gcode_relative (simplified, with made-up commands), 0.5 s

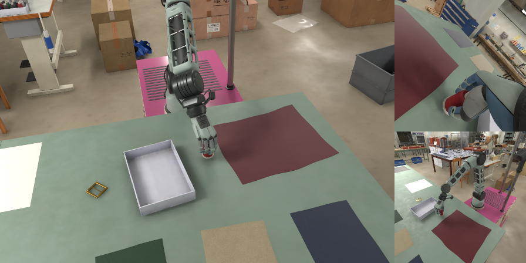R 832 -75 898, 0 1 -100, 97 25 0, 27, tips 13 17 104, 17 56 105, 3 58 105, -10 51 102, -23 52 92. Camera 1642 -266 1672, -75 14 -65, 22 98 -4

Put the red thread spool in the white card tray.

G91 G1 X38.5 Y-60.3 Z44.0 A0.0 B0.0 C0.0 S12.9
